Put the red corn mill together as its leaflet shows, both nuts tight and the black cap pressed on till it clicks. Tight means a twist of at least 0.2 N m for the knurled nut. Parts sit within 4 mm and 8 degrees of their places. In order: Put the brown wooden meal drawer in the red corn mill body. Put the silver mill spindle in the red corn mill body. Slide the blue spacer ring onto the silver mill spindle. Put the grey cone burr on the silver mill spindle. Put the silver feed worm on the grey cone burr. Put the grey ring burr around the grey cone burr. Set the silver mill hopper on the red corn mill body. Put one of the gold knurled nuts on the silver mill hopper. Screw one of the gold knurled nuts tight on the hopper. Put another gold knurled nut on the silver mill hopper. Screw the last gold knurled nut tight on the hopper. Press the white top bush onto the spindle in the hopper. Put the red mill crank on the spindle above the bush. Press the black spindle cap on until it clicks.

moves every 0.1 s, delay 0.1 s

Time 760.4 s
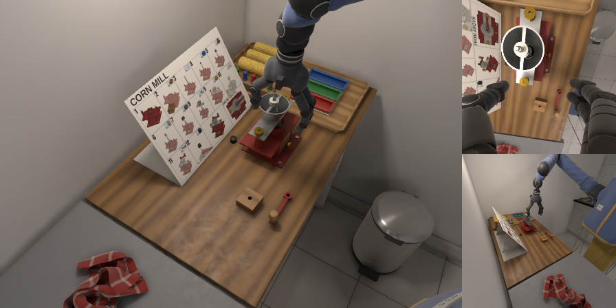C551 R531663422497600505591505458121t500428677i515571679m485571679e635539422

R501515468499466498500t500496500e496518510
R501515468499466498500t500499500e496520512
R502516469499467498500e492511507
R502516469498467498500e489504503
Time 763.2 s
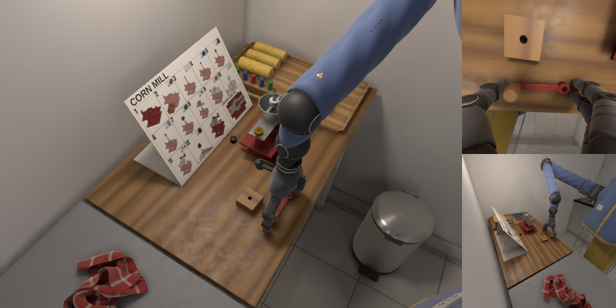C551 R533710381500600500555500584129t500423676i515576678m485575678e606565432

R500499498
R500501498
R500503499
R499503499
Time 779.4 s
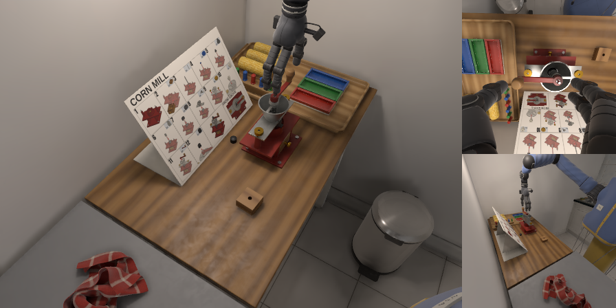C551 R536650454500600500443500418113t500432677i515567678m485567678e639542423

R472505494501499499500t500508500i500489500m500489500
R464517491501499498500t500505500i500489500m500489500
R461527489501499498500t500504500i500488500m500488500e455511506
R461532490501499499500t500506500i500488500m500488500e455514506
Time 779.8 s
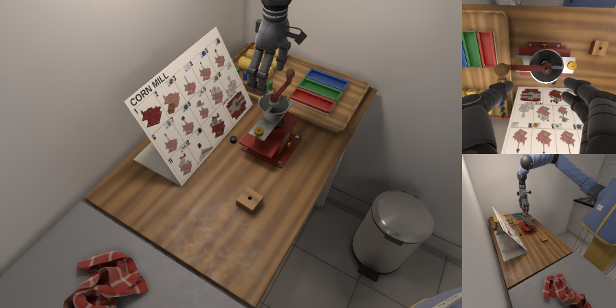C551 R522657452502600501444502417089t500441677i515553678m485553678e623544424

R464536491501498499500t500508500i500488500m500488500e457518506
R468539491501498499500t500508500i500488500m500488500e459522506
R472542492501498499500t500510500i500488500m500488500
R475543493501499499500t500512500i500488500m500488500
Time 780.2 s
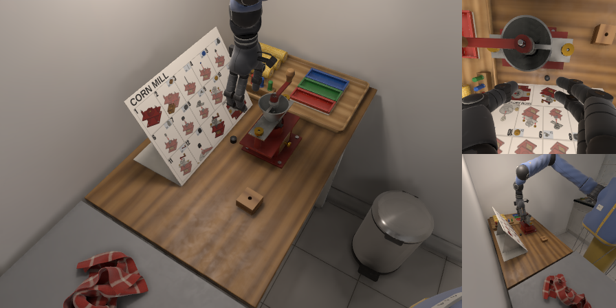C551 R509672449505600501445504416068t500449677i515540678m485540678e609549426

R481542494501499499500t500512500i500487500m500487500
R488539496t500512500i500489500m500489500e479523505
R494530497t500512500i500494500m500494500e488519505
R498519498t500512500i500496500m500496500
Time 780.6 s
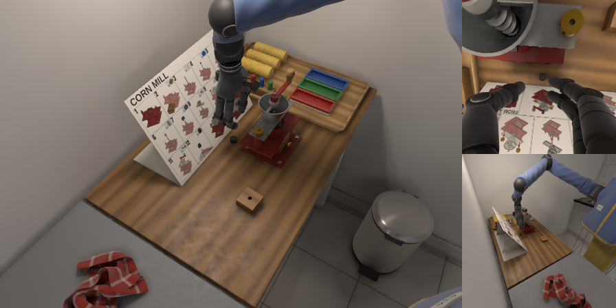C551 R502690447507600502447505416039t500464677i515526678m485526678e596559428

R500509499t500502499i500497499m500497499
Rt500503499i500495499m500495499
Rt500501500i500499500m500499500
Rt500505500i500498500m500498500
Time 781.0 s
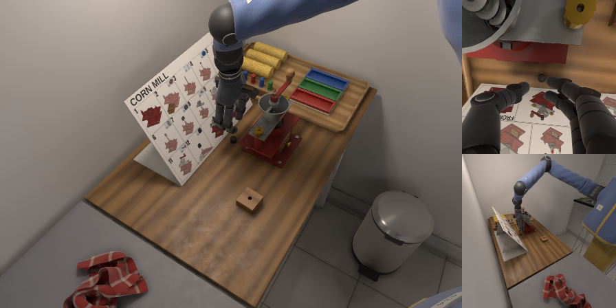C551 R502694447506600502447505416028t500471676i515522678m485522678e595563429

R500500498t500507499i500497499m500497499
R500506498t500499500i500501500m500501500
R500514498501501499500t500500501m500503501
R500521498500502499500i500503501m500503501
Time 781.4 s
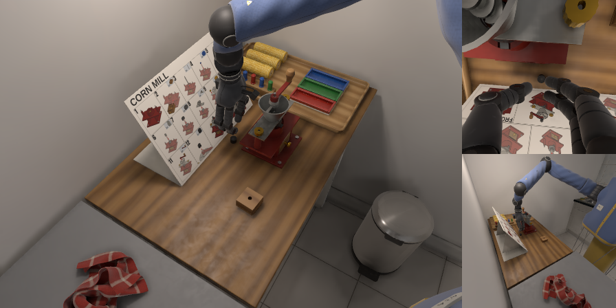C551 R502696447506600502446505416024t500475676i515521677m485521677e595563429

R500525498500502499500
R500523499
R500518498
R500512498e500520506
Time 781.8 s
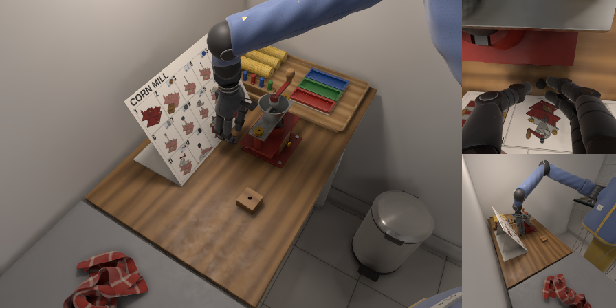C551 R502706447508600502445506417025t500475677i515523678m485523678e592570431

R500508498e502522507
R500505499e501514504
hold
hold
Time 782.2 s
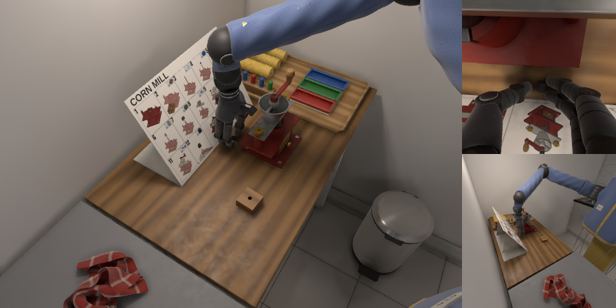C551 R502710447508600502445506417025t500475677i515523678m485523678e592576433

Rt500505500i500495500m500495500
Rt500506500
Rt500506500i500494500m500494500
Rt500506500i500494500m500494500
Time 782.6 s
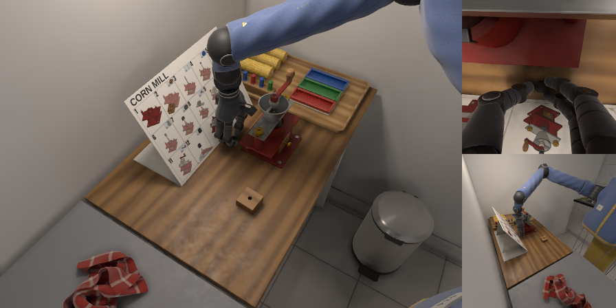C551 R502710447508600502445506417017t500480677i515519678m485519678e592576433

Rt500506500i500494500m500494500
Rt500501499i500499499m500499499
Rt500504498i500497498m500497498
Rt500507497i500495498m500495498
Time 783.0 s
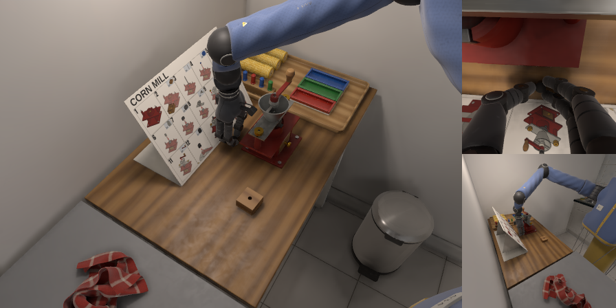C551 R502710447508600502445506417012t500482677i515516678m485516679e592576433

Rt500509497i500494498m500494498
hold
Rt500508497i500494498m500494498
hold
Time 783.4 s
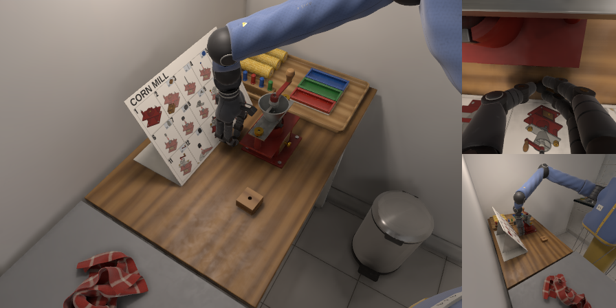C551 R502710447508600502445506417010t500483677i515516678m485516678e592576433

hold
R500488499499500500500
R500477499499498500500
R501465499499491500500
R502458498499483501500
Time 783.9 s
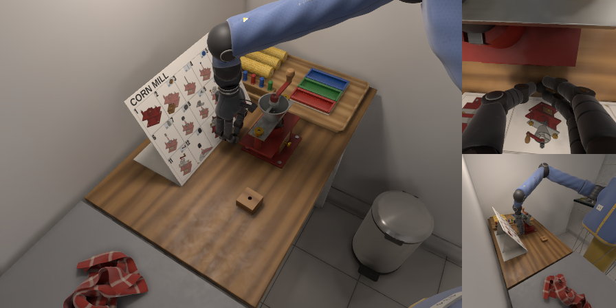C551 R502705447508600501446505416010t500483677i515516678m485516678e594574432

R504454498499475501500e510468492
R505455498500470501500e510466490
R506457497500467500500e511467489
R508458498499466500500e514471490
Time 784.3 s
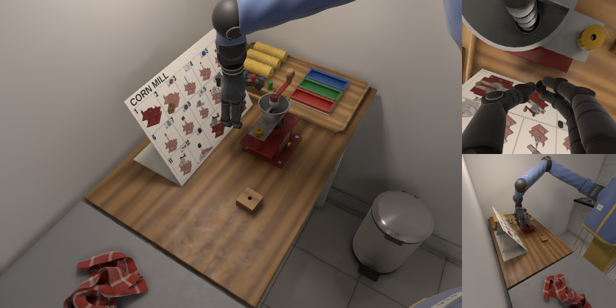C551 R503687447505600503477504403010t500483677i515516678m485516678e599560429

R511458498499467500500e517471490
R513459498500467500500e519471489
R516460496500467500500e521472488
R518461496501466500500e524473488
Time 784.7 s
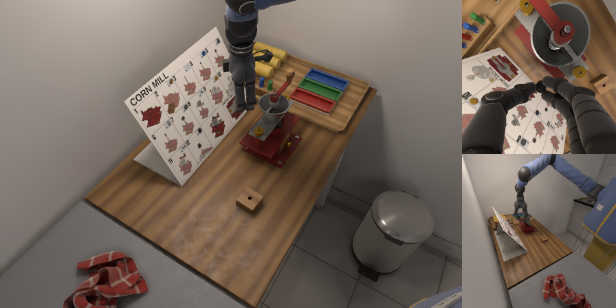C551 R508670446502600505527504404010t500483677i515515678m485516678e607546424

R521463495501466500500e528477490
R525466495501468499500e533490497
R530470495501472499500e537496499
R532475495500478499500
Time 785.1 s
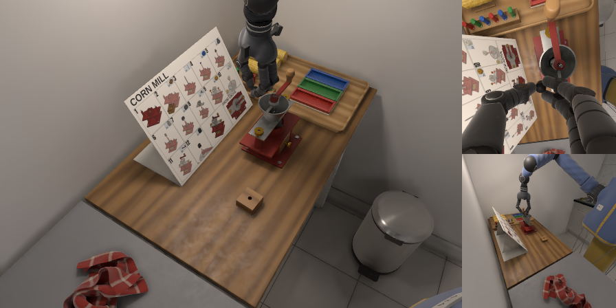C551 R517654445499600507570506428010t500483677i515515678m485516678e621536420

R527485494500487499500
R519496495500495499500
R509501497
hold
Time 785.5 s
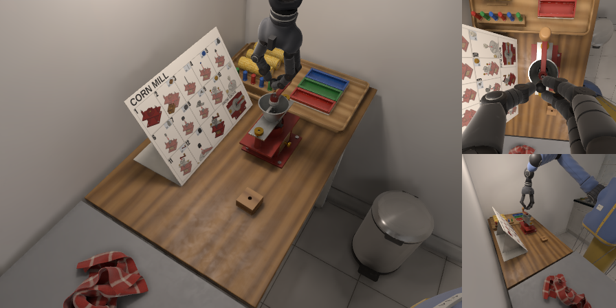C551 R529648443498600508584506446010t500483677i515515678m485516678e634534418

hold
hold
R501507501
R502515504
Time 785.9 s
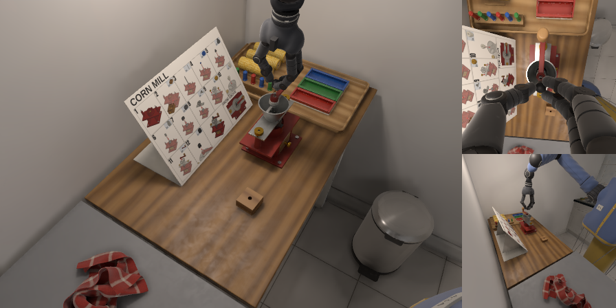C551 R529649443499600508584505445010t500483677i515515678m485516678e634534418

R502516504
R501512501
R500508498
R500506497
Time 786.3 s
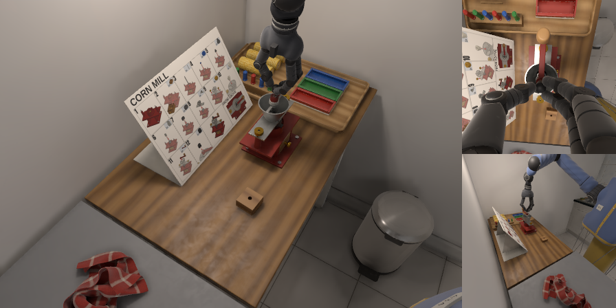C551 R530655445499600507583505445010t500483677i515515678m485516678e634538421

R500503498
hold
hold
hold
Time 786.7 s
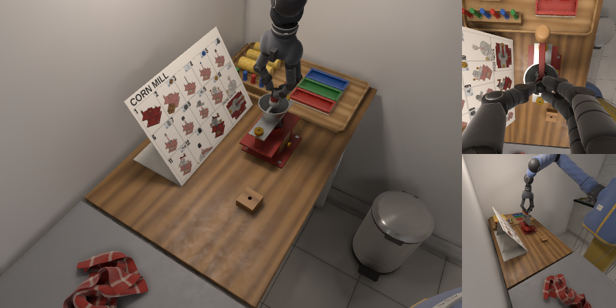C551 R530657445499600507583505445010t500483677i515515678m485516678e634539421

hold
R500500498t500512495i500491497m500491497
R500502498t500515494i500489496m500488496
R500503498t500515493e499502502
R499503498t500516493i500489496e499502502
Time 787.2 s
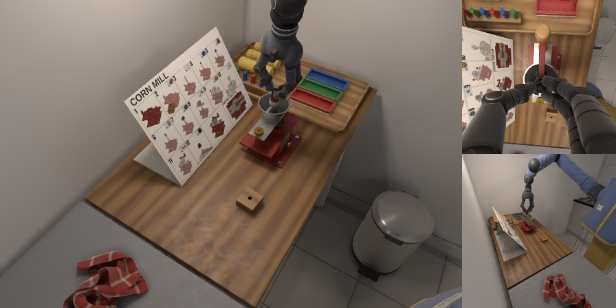C551 R530658445499600508583505445008t500484676i515514678m485515678e634539422

R499503498e499503502
R500504498m500488495
R501505498
R501506498
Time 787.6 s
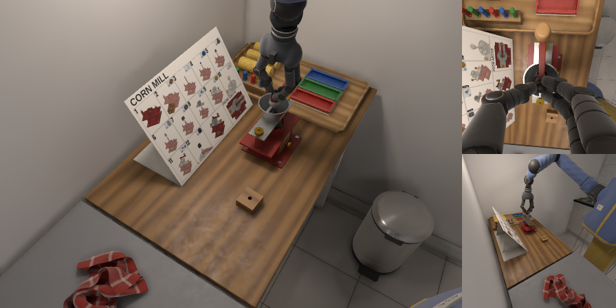C551 R529659444498600508583506445007t500484676i515514678m485515678e633539422

hold
hold
R500502498
R500499498
R501499498
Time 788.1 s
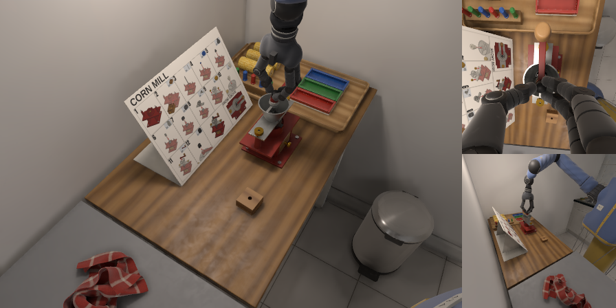C551 R529659444498600508583506445007t500484676i515514678m485515678e633540422

R501499498
hold
R500499498
Rt500511496i500492497m500491497
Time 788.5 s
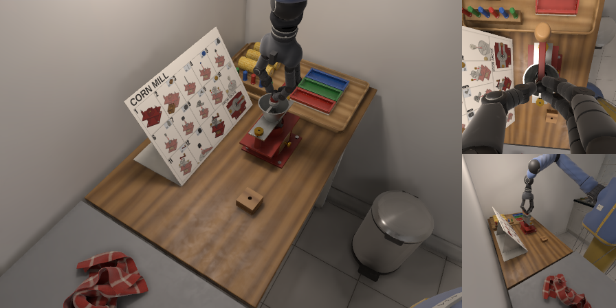C551 R530659444498600508583506445007t500485676i515514678m485515678e634539422

Rt500504499i500497499m500497499
Rt500499500i500501500m500501500
Rt500498500i500502500m500502500
Rt500497500i500503500m500503500
Rt500496500i500504500m500504500
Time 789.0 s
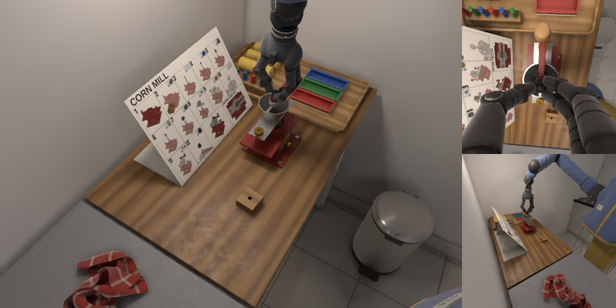C551 R530659444499600508583505445012t500482676i515516678m485517678e634539422

Rt500487500i500514500m500513500
Rt500484500i500518500m500516500
Rt500488500i500513500m500512500
Ri500506500
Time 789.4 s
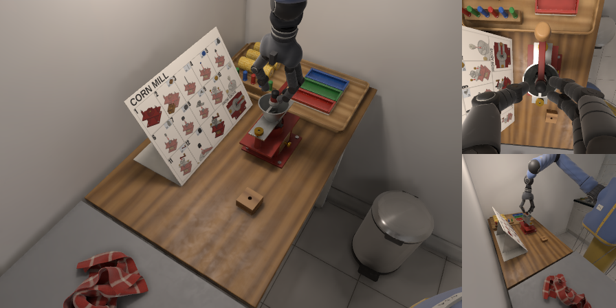C551 R530660444499600507583505445040t500468677i515531678m485530678e633540422

hold
hold
R501498500
R505498507
R510499515500499500500
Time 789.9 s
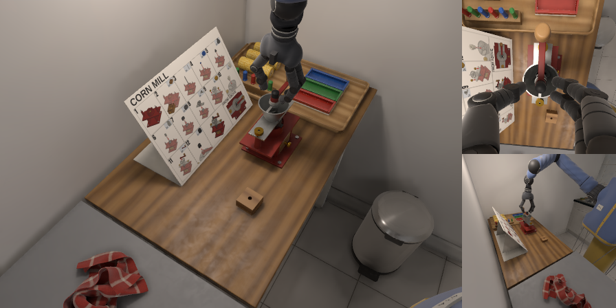C551 R530659445499600508584505445046t500465677i515534678m485533678e634539422

R515499521
R517499524e514505502
R517499525e513505502
R516499524e514513506
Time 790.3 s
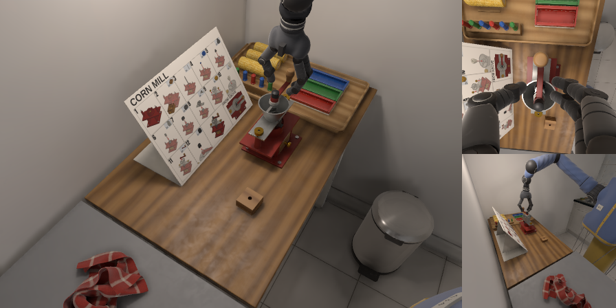C551 R537660455498600507584505446046t500465677i515534678m485533678e639541422

R516499522e517520509
R516499518e515516507
R513499509
R508498500
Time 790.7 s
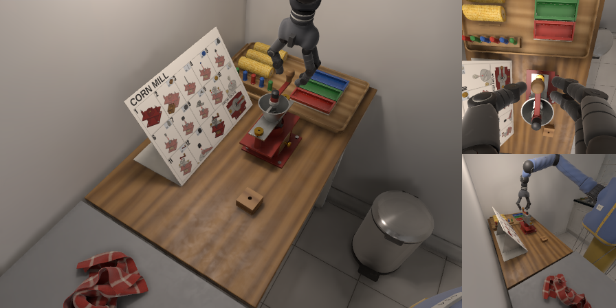C551 R544660464498600507584505446046t500465677i515534678m485533678e645546425

R505498496501500500500
R504498496
hold
R501499498
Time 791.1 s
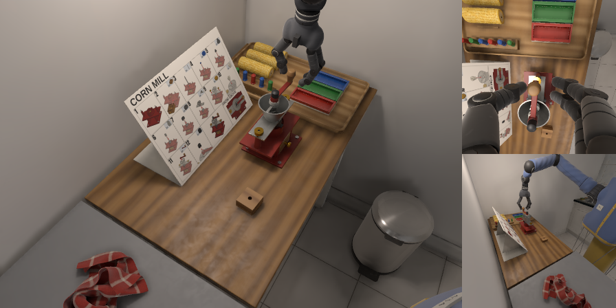C551 R546660463498600508584506446046t500465677i515534678m485533678e648547424

hold
hold
R497489499
R496478500500501500500t500496500i500504500m500504500
R498468498503501502500t500493500i500507500m500507500
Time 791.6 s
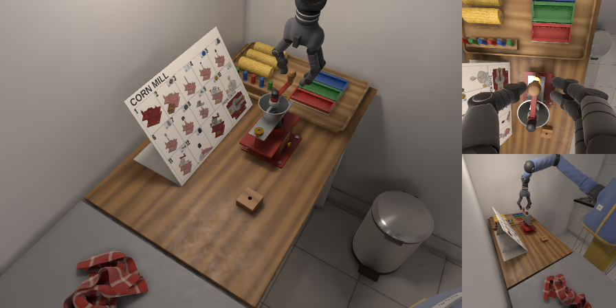C551 R546659463498600508584506446046t500465677i515534678m485533678e648546424

R502464493507500504500e521487489
R510464482517500508500
R515468471525500513500
R519476463529499516500
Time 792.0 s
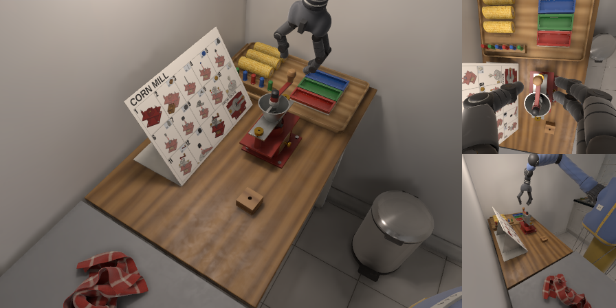C551 R547645461492598520583518447058t500459677i515540678m485540678e658541419

R520483460529499516500e557512485
R519490460527500515500e541510488
R516493462524500513500
R513496469515499508500
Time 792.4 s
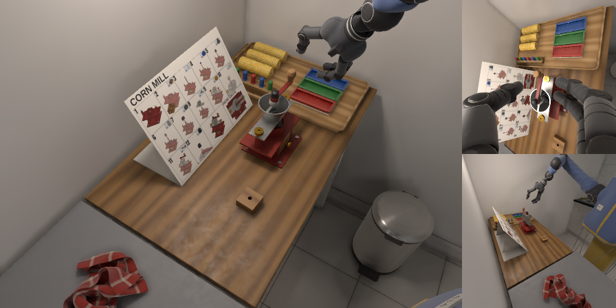C551 R555636446471576558574556463059t500458677i515540678m485540678e681544412

R510497478507500503500
R506498488
hold
hold
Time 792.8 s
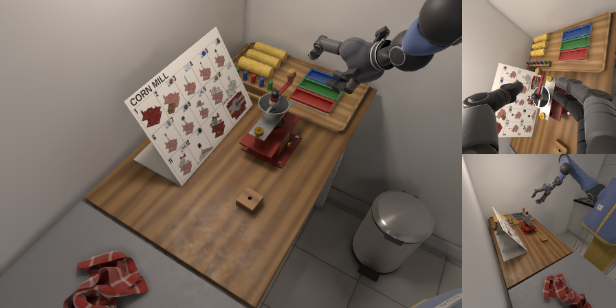C551 R559635437465564568569567473059t500458677i515540678m485540678e683543411

R499500499500500500500
hold
R500499498
hold
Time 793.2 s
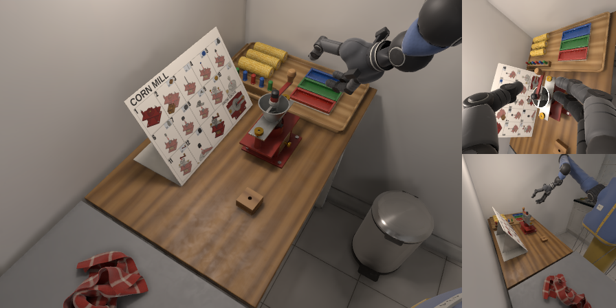C551 R559635437465564568569566473059t500458677i515540678m485540678e683543411

hold
hold
hold
hold
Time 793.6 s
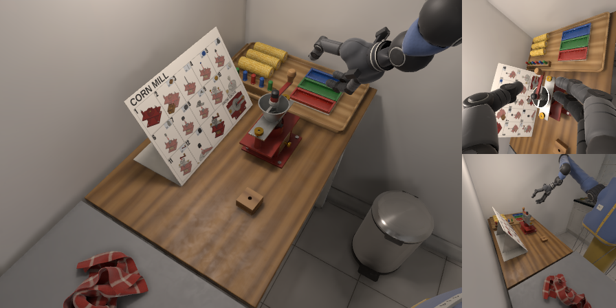C551 R559635437465564568570566473059t500458677i515540678m485540678e683543411

hold
hold
hold
hold
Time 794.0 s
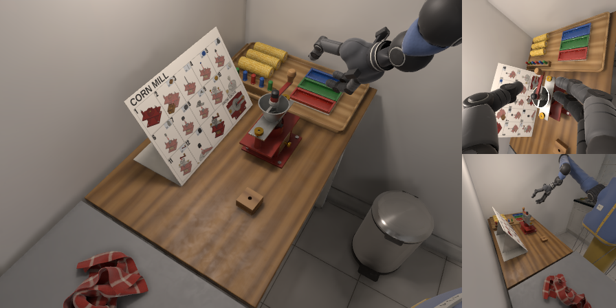C551 R559635437465564568570566473059t500458677i515540678m485540678e683543411

done
